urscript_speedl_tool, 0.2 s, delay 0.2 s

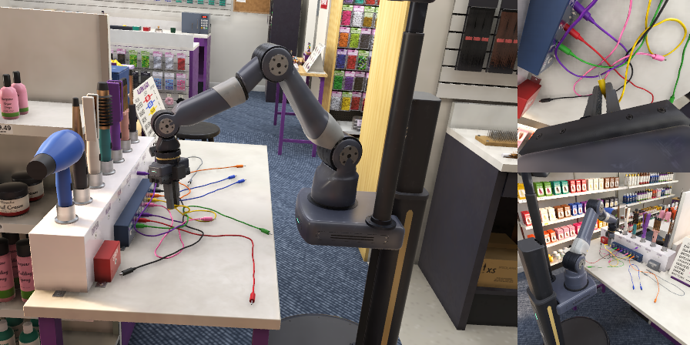R -200 556 1210, 12 99 -8, 56 0 83, 11. Base. Camera 661, 2 35 94, 100 -7 0

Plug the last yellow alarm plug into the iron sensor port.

speedl(in_tool([0.060, -0.042, -0.038, -0.01, 0.63, -0.79]), a=5)
rq_move(255)
set_base([0.000, 0.000, 0.00])
